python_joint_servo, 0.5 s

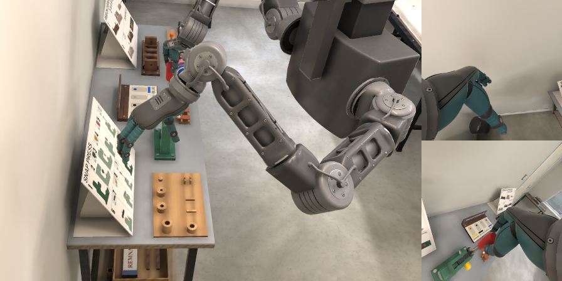R joints 4 120 -33 140 59 -75 138, 310 -493 370, 0 0 -100, 12 -99 0, 15, tips 15 26 124, 15 68 125, 6 44 74, -10 40 66. L joints 83 28 -48 87 51 -102 40, 633 160 642, 0 0 -100, -100 0 0, 96, tips 15 12 123, 21 -106 124, 4 -106 125, -13 -107 122. Torso joints 547. Base. Camera 911 862 1319, -39 -65 -65, -90 42 12
right.servo_j([0.072, 2.098, -0.572, 2.441, 1.030, -1.302, 2.412])
right.gripper.move(0.015)
right.move_thumb(0.015, 0.026, 0.124)
right.move_index(0.015, 0.068, 0.125)
right.move_middle(0.006, 0.044, 0.074)
right.move_ring(-0.010, 0.040, 0.066)
left.servo_j([1.454, 0.494, -0.844, 1.522, 0.886, -1.777, 0.705])
left.gripper.move(0.096)
left.move_thumb(0.015, 0.012, 0.123)
left.move_index(0.021, -0.106, 0.124)
left.move_middle(0.004, -0.106, 0.125)
left.move_ring(-0.013, -0.107, 0.122)
torso.move(0.547)
base.move(0.000, 0.000, 0.000)

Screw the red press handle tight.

right.servo_j([0.021, 2.025, -0.475, 2.390, 1.129, -1.440, 2.514])
right.gripper.move(0.000)
right.move_thumb(0.016, 0.040, 0.120)
right.move_index(0.018, 0.053, 0.122)
right.move_middle(0.006, 0.044, 0.071)
right.move_ring(-0.010, 0.040, 0.063)
left.servo_j([1.455, 0.493, -0.844, 1.521, 0.886, -1.778, 0.705])
